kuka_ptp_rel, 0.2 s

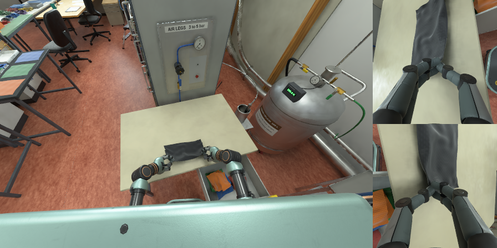R joints -14 -1 96 27 -56 -25, 438 -139 825, 46 39 -80, 83 13 54, 0, tips 0 -9 145, 12 0 147, -12 1 147. L joints -22 -9 98 33 -48 -23, 399 79 828, 52 -48 -71, -84 -13 -53, 0, tips 0 12 145, 12 3 145, -12 0 146. Torso joints 856. Base. Head -3 55. Camera 123 -4 1606, 57 -3 -82, -5 -100 0

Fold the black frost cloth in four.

R: PTP_REL {A1 0.82, A2 0.06, A3 3.47, A4 -1.28, A5 -5.97, A6 3.35}
L: PTP_REL {A1 0.73, A2 0.09, A3 3.93, A4 -2.09, A5 -6.35, A6 4.88}
